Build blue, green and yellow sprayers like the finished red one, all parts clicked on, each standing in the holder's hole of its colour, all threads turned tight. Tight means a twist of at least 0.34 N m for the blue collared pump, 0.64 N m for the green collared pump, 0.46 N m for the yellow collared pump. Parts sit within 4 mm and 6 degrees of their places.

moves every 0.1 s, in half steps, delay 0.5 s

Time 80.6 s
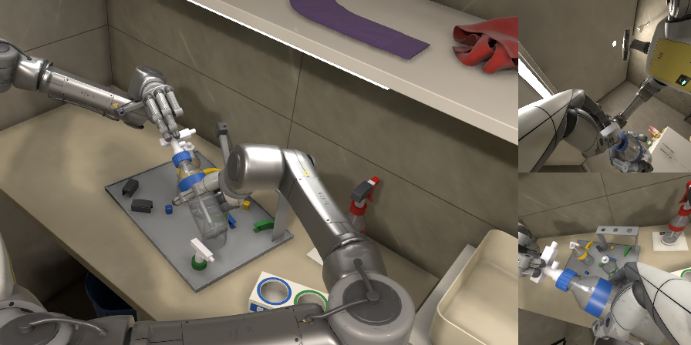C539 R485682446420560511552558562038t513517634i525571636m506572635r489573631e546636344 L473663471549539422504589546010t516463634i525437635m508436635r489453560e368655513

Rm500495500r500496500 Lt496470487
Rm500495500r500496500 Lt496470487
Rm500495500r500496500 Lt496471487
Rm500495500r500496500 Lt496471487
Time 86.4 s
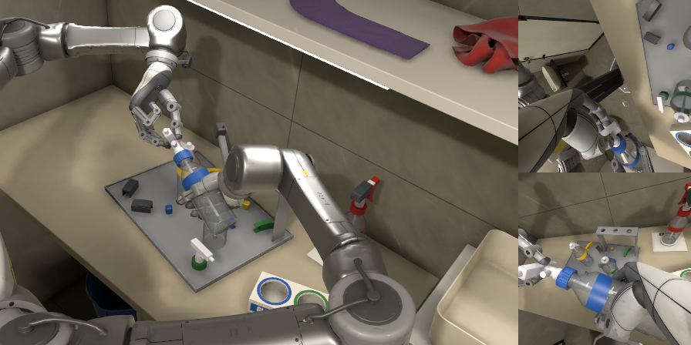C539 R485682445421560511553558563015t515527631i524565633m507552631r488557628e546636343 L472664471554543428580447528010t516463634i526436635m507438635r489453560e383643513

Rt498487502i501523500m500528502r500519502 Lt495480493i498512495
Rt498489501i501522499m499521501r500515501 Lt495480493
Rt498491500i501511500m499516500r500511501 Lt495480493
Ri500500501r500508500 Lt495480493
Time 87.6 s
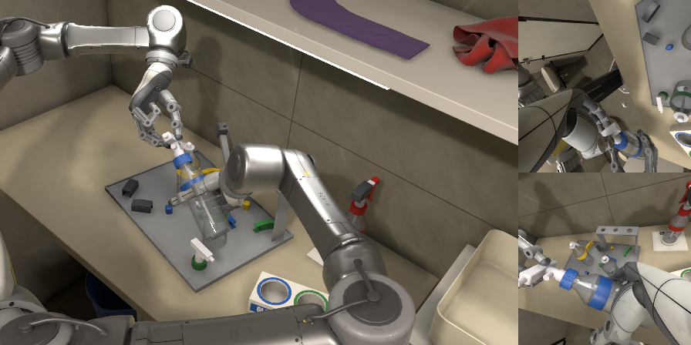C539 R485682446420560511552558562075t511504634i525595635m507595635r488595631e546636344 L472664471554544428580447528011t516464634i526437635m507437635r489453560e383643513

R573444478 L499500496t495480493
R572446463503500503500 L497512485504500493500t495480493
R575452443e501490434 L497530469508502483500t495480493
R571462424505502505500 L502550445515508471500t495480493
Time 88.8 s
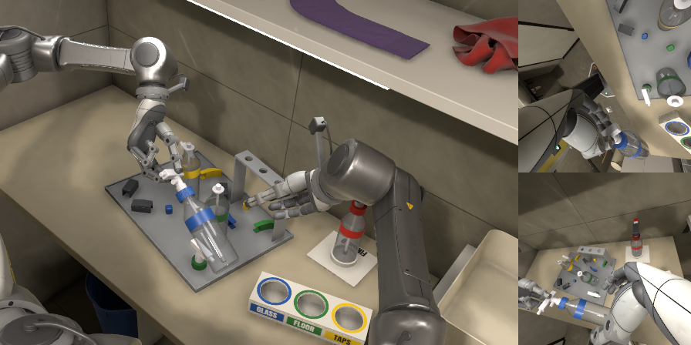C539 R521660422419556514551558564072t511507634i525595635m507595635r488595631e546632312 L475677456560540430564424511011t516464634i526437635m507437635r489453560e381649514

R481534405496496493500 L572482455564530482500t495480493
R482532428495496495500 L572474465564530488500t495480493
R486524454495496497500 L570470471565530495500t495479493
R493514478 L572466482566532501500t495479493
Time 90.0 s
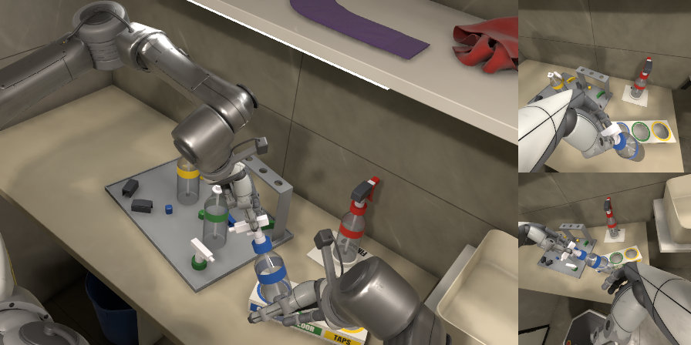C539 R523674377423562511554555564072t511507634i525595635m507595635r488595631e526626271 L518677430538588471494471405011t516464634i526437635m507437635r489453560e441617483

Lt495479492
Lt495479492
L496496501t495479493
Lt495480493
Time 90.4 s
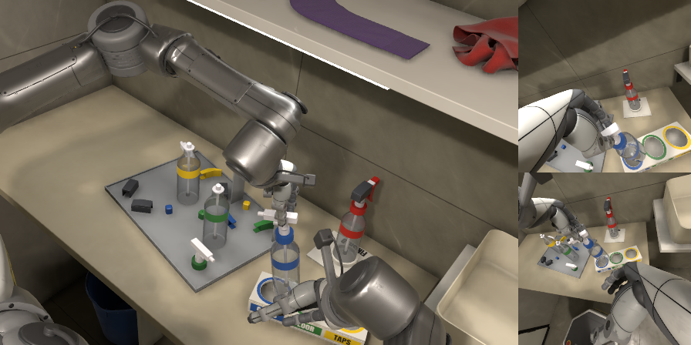C539 R523674377423562511554555564072t511507634i525595635m507595635r488595631e526626271 L531675433513599496472499404011t516464634i526437635m507437635r489453560e452610466

Lt495479493
Lt495479492
Lt495479492
R496498501 L496498501t495479492
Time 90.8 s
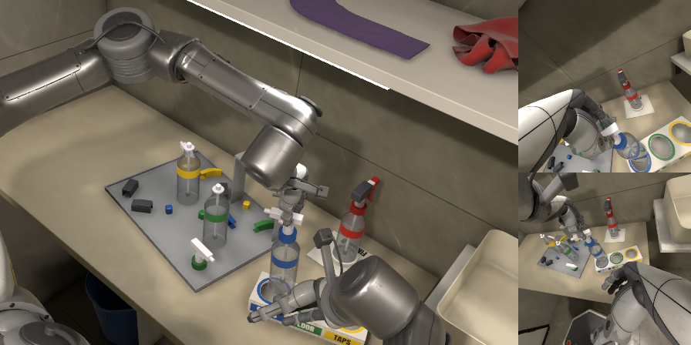C539 R523674377423562511554555564072t511507634i525595635m507595635r488595631e526626271 L533676434505600500467501406011t516464634i526437635m507437635r489453560e454611463

R493498503 L495498503t495479493
L495498503502500500500t495479493
R495496503 Lt495479493
Lt495479492
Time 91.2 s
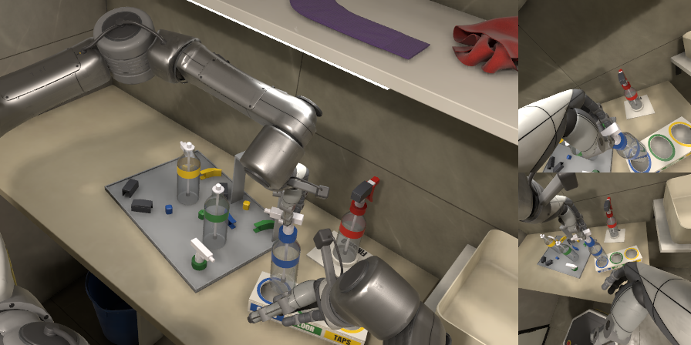C539 R523674377423562511554555564072t511507634i525595635m507595635r488595631e526626271 L533676434505600500467502406011t516464634i526437635m507437635r489453560e454611463

Lt495479492
Lt495479492
Lt495479493
L496498501498500501500t495479493
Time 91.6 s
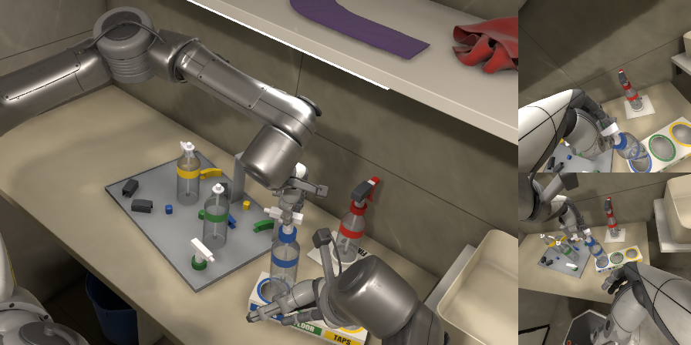C539 R522674378423562511554555564072t511507634i525595635m507595635r488595631e526626271 L533676435505600500467502406011t516464634i526437635m507437635r489453560e454611463

L495502503493500504500t495479493
L497506505490500508500t495479492
L497506505490500508500t495479492
L497504503494500507500t495479492
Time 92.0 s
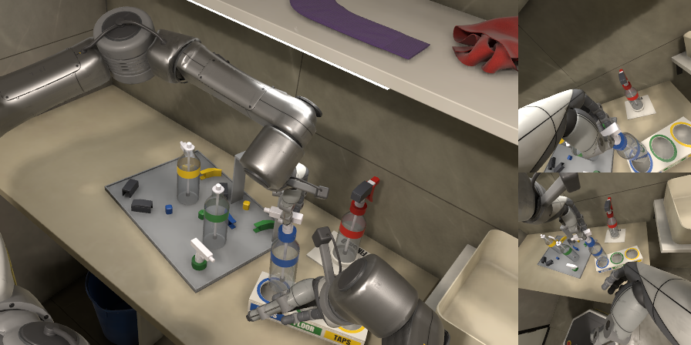C539 R522673378423562511554555564072t511507634i525595635m507595635r488595631e526626271 L533676435505600501467502406011t516464634i526437635m507437635r489453560e454611463

Lt495479493
Lt495479493
L496496499t495479493
Lt495479492
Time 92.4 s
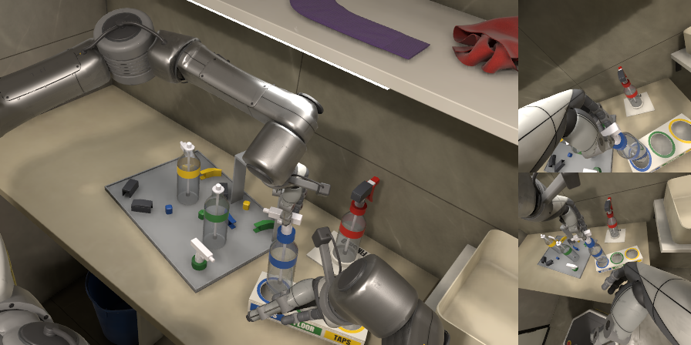C539 R522673378423562511554555564072t511507634i525595635m507595635r488595631e526626271 L533677435502600496467497406011t516464634i526437635m507437635r489453560e454612464

Lt495479492
Lt495479492
Lt495479492
L496498499t495479492
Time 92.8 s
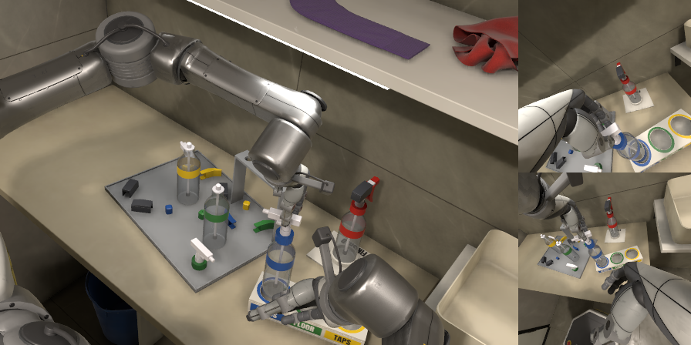C539 R522673378423562511554555564072t511507634i525595635m507595635r488595631e526626271 L533678435498600494467494406011t516464634i526437635m507437635r489453560e454613464

Lt495479492
L496502499t495479493
L498506500t495479493
L498508500t495479493
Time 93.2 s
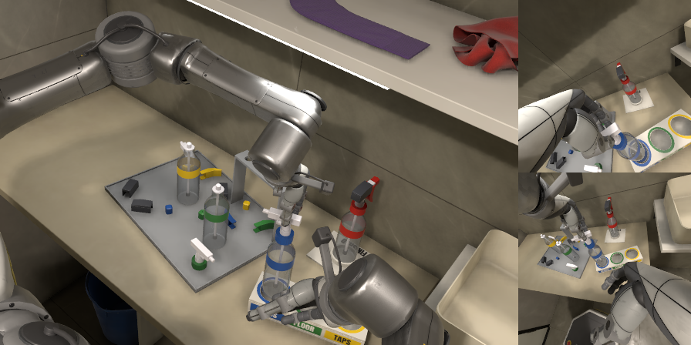C539 R522673378423562511554555564072t511507634i525595635m507595635r488595631e526626271 L533678435499600494467494406011t516464634i526437635m507437635r489453560e454613464

L496508499t495479492
L496508499t495479492
Lt495479492
Lt495479492
L496498501498500500500t495479492
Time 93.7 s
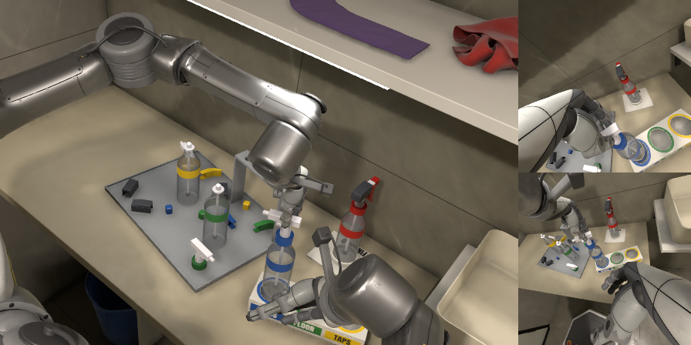C539 R522673378423562511554555564072t511507634i525595635m507595635r488595631e526626271 L533679435499600494467494406011t516464634i526437635m507437635r489453560e455614464

Lt495479492
L496502501t495479492
L496512499t495479492
L496522499t495479492
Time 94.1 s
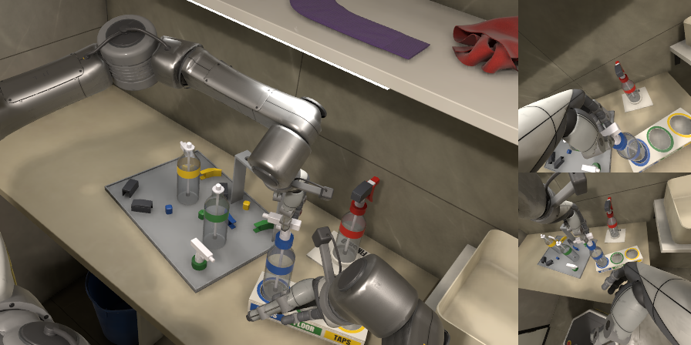C539 R522673378423562511554555564072t511507634i525595635m507595635r488595631e526626271 L533680435499600494467494406011t516464634i526437635m507437635r489453560e455615464

L496528499t495479492
L496528499t495479493
L496524501t495479493
L496514501t495479492
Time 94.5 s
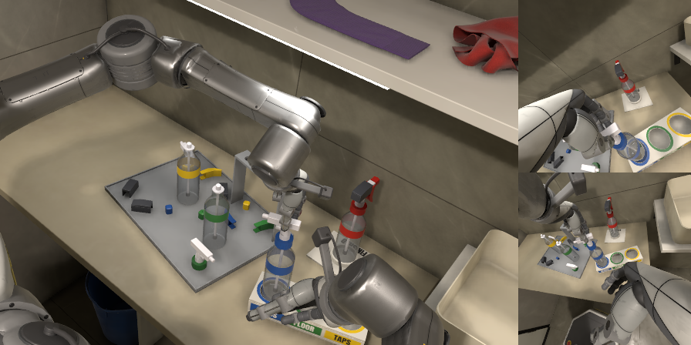C539 R522673378423562511554555564072t511507634i525595635m507595635r488595631e526626271 L533681435499600493467493406011t516464634i526437635m507437635r489453560e455615465

Lt495479492
Lt495479492
L498500501t495479492
Lt495479492
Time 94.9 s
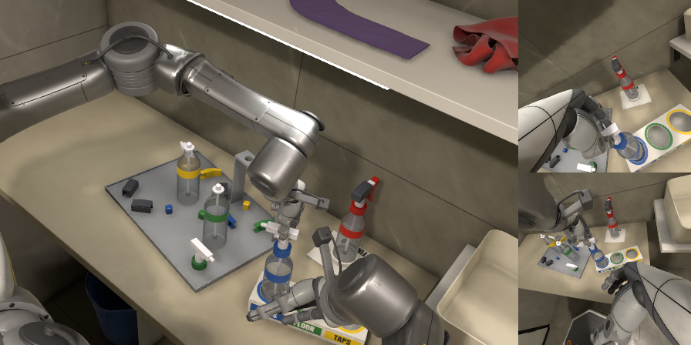C539 R522674378423562511554555564072t511507634i525595635m507595635r488595631e526626271 L533687435499600493467493406011t516464634i526437635m507437635r489453560e456618465

Lt497488497i499506498m500504498
Lt500499500i500501500m500501500
Lt500501500i500499500m500499500
hold
Lt500500499i500499500m500499500
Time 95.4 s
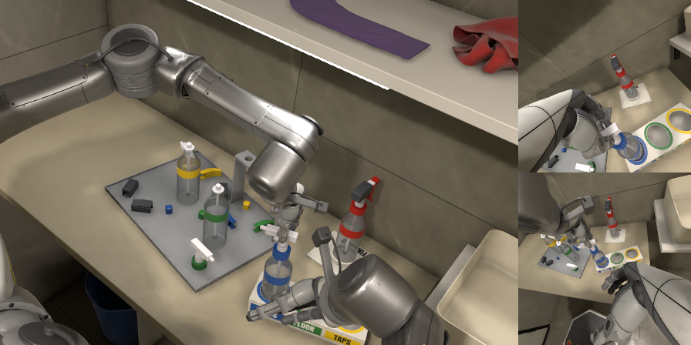C539 R522673378423562511554555564072t511507634i525595635m507595635r488595631e526626271 L533688435499600493467493406011t516464634i526437635m507437635r489453560e456619465

Li500498500m500498500
Lt499504500i500495500m500495500
L496498499t499508500i500491500m500491500r500502505
Lm500492500r500503507
Lt499504500r500503507
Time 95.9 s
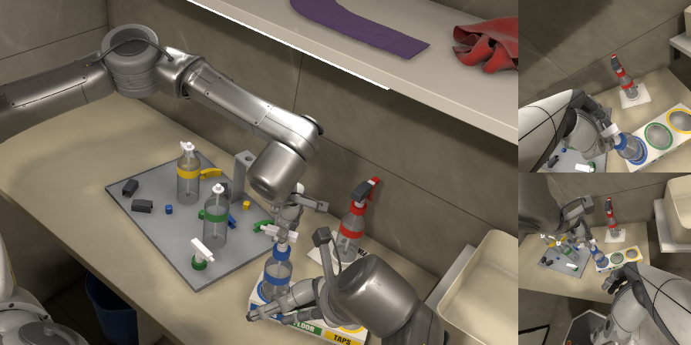C539 R522673378423562511554555564072t511507634i525595635m507595635r488595631e526626271 L533689435499600493467493406014t516466634i526436635m507436635r489453560e456619465

Lr500501506
Lt500499500
L498486501r500500503
L498464501
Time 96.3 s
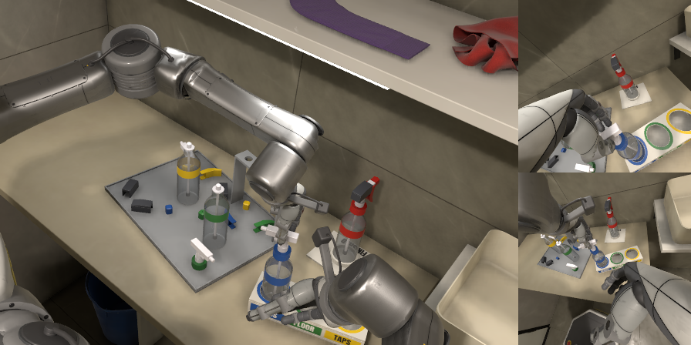C539 R522673378423562511554555564072t511507634i525595635m507595635r488595631e526626271 L533689435499600493467493406026t515471634i526429635m507429635r489454563e456619465

L495448497497500497500t500502500i500497500m500497500
L493450488489500495500
L490462471474498490500m500498500
L489478452452494485500
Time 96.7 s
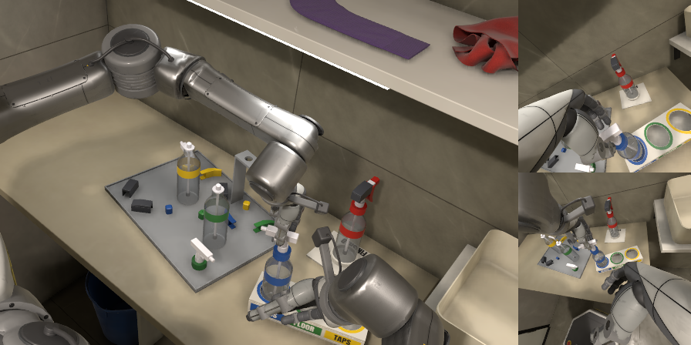C539 R522673378423562511554555564072t511507634i525595635m507595635r488595631e526626271 L533689435499600493467493406031t515473634i526426635m507426635r489456570e456619465

L485486439438490484500
L485482439430486484500
L488474444427482485500
L491466449429480490500
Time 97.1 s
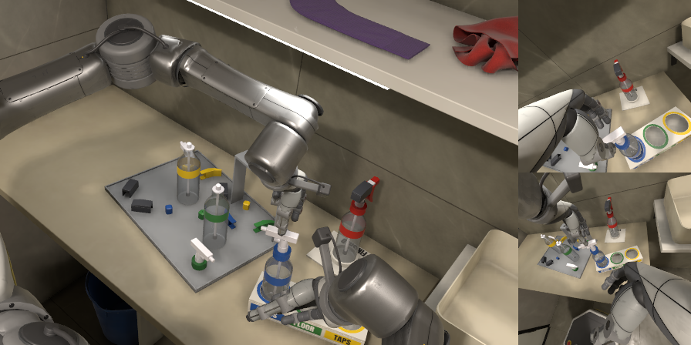C539 R522673378423562511554555564072t511507634i525595635m507595635r488595631e526626271 L532679433501599488467489406035t514475634i526424635m507423635r489456571e454615466

L496460456428480493500
L500452465427478497500
L503446478428476502500
L507442487429476504500
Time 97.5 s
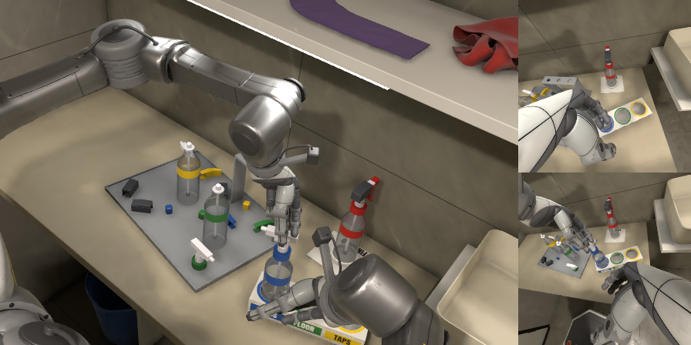C539 R522673378423562511554555564072t511507634i525595635m507595635r488595631e526626271 L531675419515584447471453417035t514475634i526423635m507423635r489456571e449622477

L511438498429474506500
L512434509430474508500
L516434520430474510500
L518434531431472513500
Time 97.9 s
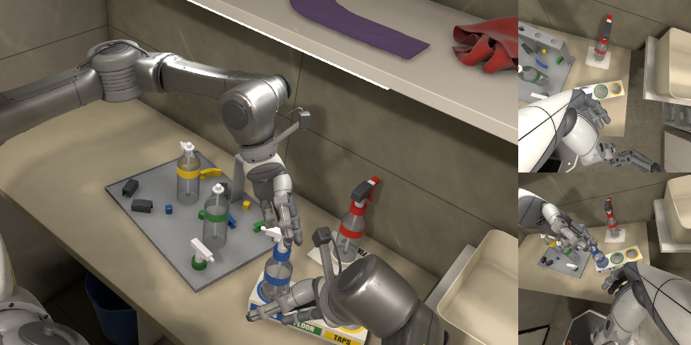C539 R522673378423562511554555564072t511507634i525595635m507595635r488595631e526626271 L531664409529547417480418447035t514475634i526423635m507423635r489456571e443636485

L519436543433472515500
L518438555432472517500
L516442565432472519500
L515446575433472522500
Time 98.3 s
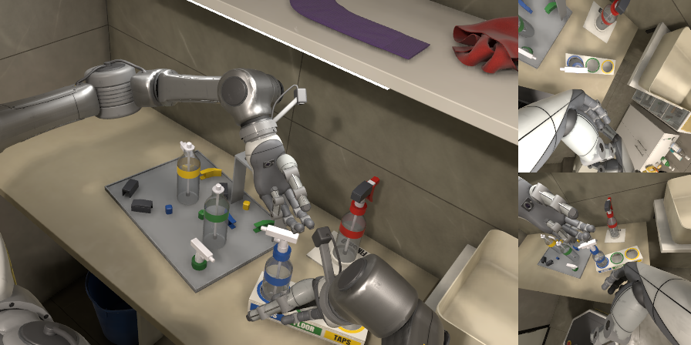C539 R522673378423562511554555564072t511507634i525595635m507595635r488595631e526626271 L535649409544505410492401490035t514475634i526423635m507423635r489456571e440650489

L515454586435474522500
L511462593435474522500
L508468598437474524500
L505476604439474525500
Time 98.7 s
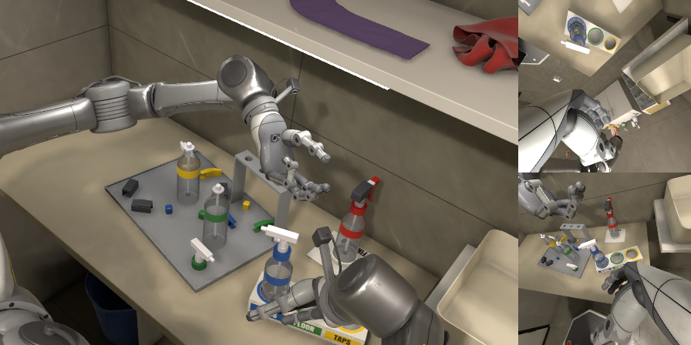C539 R522673378423562511554555564072t511507634i525595635m507595635r488595631e526626271 L540635419563472427501407537035t514475634i526423635m507423635r489456571e437661490

L502484605441476525500
L497492608441476525500
L492500607443476526500
L487504608447478525500
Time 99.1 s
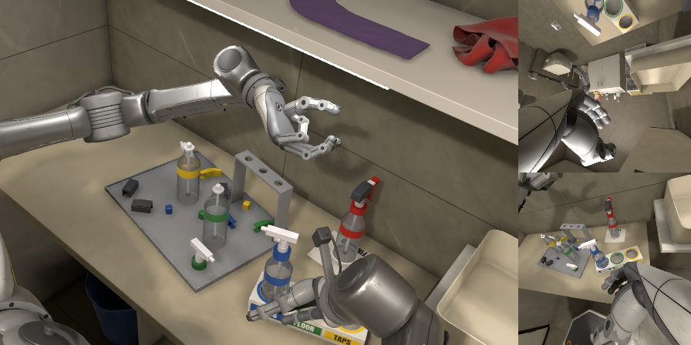C539 R522673378423562511554555564072t511507634i525595635m507595635r488595631e526626271 L545625439580457458504434575035t514475634i526423635m507423635r489456571e432669492

L484512605447478525500
L482518605449478525500
L478524604449478525500
L473528600451478524500
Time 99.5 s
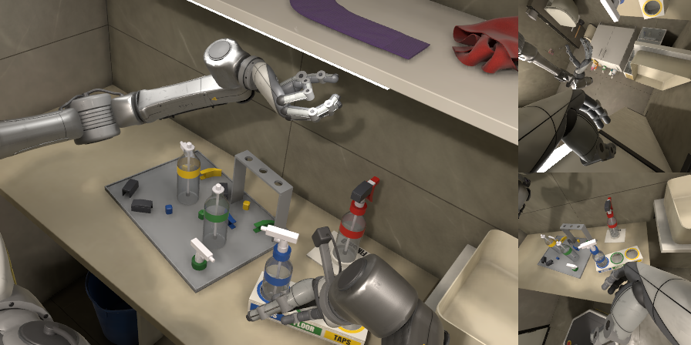C539 R522673378423562511554555564072t511507634i525595635m507595635r488595631e526626271 L546622463593464491498472596035t514475634i526423635m507423635r489456571e426673495

L467536597451480524500
L464542594451480524500
L461546589453480526500
L458548585453478526500
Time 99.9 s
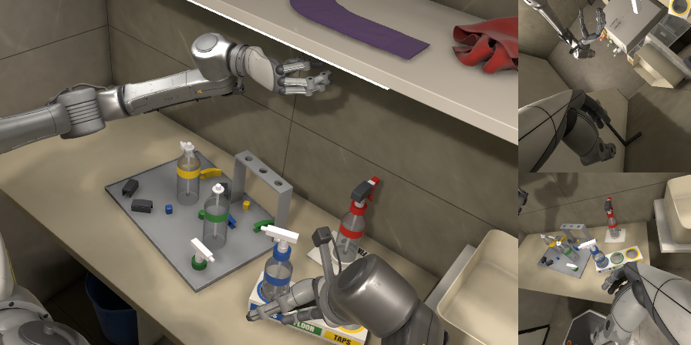C539 R522673378423562511554555564072t511507634i525595635m507595635r488595631e526626271 L544626487597484517485509598035t514475634i526423635m507423635r489456571e416674500

L454552582453478526500
L451558579453478524500
L448560574455478525500
L447564568455478526500
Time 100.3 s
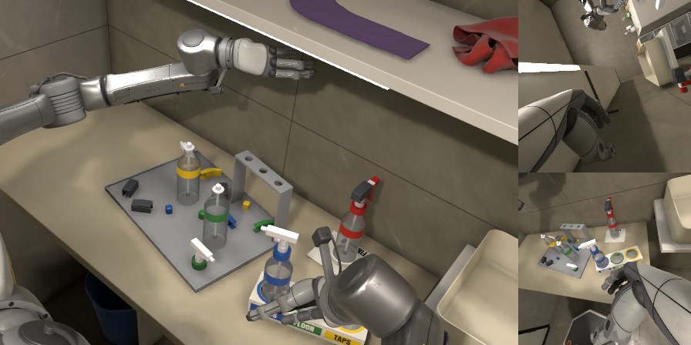C539 R522673378423562511554555564072t511507634i525595635m507595635r488595631e526626271 L537636508594511532466538586035t514475634i526423635m507423635r489456571e405671506

L444566563455478526500
L439570558457478527500
L436572553457476527500
L436572547457476527500
